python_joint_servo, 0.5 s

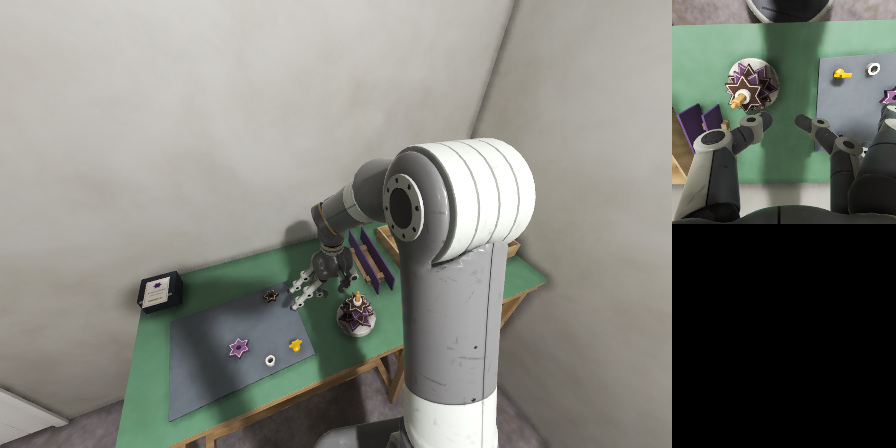R joints -2 17 9 117 -19 54 -100, 512 81 198, 0 -1 -100, -17 99 0, 30, tips 0 -28 175, 30 123 158, 0 25 177, -30 120 161. Torso joints 773. Base. Camera 25 144 853, 77 -11 -63, -15 -99 0
arm.servo_j([-0.033, 0.294, 0.166, 2.044, -0.323, 0.946, -1.748])
arm.gripper.move(0.030)
arm.move_thumb(0.000, -0.028, 0.175)
arm.move_index(0.030, 0.123, 0.158)
arm.move_middle(0.000, 0.025, 0.177)
arm.move_ring(-0.030, 0.120, 0.161)
torso.move(0.773)
base.move(0.000, 0.000, 0.000)

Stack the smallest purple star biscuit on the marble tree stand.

arm.servo_j([-0.255, 0.404, 0.180, 2.022, -0.322, 0.842, -1.470])
arm.gripper.move(0.032)
arm.move_thumb(0.000, -0.029, 0.176)
arm.move_index(0.030, 0.124, 0.157)
arm.move_middle(0.000, 0.026, 0.178)
arm.move_ring(-0.030, 0.125, 0.156)
torso.move(0.775)
